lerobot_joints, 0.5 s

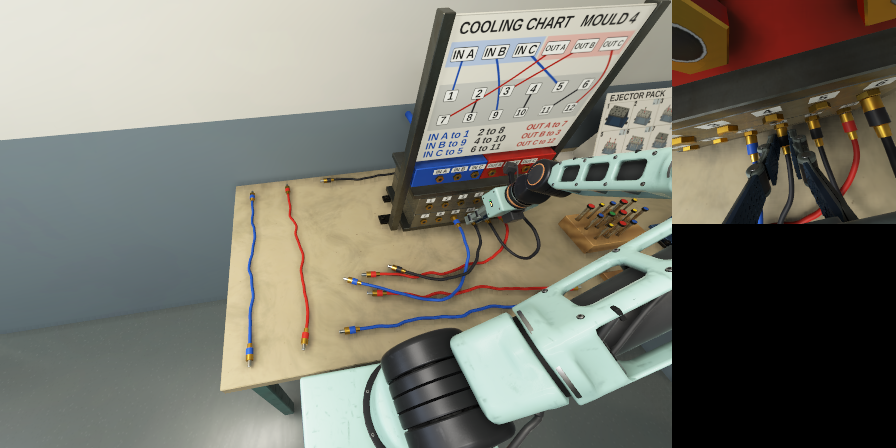R joints 84 52 47 105 -39 24 -23, 463 -370 61, 41 1 -91, 3 -100 1, 16. Torso joints 408. Base. Head -9 50. Camera -4 122 689, 63 -10 -77, -16 -99 0
{"j1.pos": 84.2, "j2.pos": 51.6, "j3.pos": 46.6, "j4.pos": 104.6, "j5.pos": -38.5, "j6.pos": 23.8, "j7.pos": -22.9, "grip.pos": 12, "t1.pos": 407.9, "forward.pos": 0.0, "left.pos": 0.0, "turn_left.pos": 0.0, "pan.pos": -9.3, "tilt.pos": 50.5}

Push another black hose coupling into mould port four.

{"j1.pos": 87.5, "j2.pos": 49.1, "j3.pos": 48.7, "j4.pos": 107.5, "j5.pos": -37.4, "j6.pos": 24.6, "j7.pos": -24.1, "grip.pos": 18, "t1.pos": 408.0, "forward.pos": -0.2, "left.pos": 0.0, "turn_left.pos": 0.0, "pan.pos": -9.2, "tilt.pos": 50.4}
